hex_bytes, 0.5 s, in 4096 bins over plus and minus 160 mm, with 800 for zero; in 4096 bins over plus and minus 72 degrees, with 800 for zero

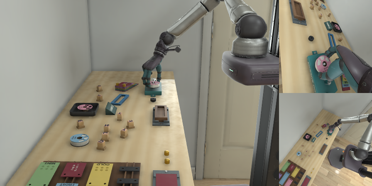R 63 466 1543, 0 100 0, -74 0 -67, 57, tips 15 10 124, 24 81 125, 7 82 126, -10 43 56, -22 42 51. Base. Camera 516, 0 32 95, 100 1 0

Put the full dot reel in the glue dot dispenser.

8058028498008008008F1800800800800800800800800800800800800800800800800800800
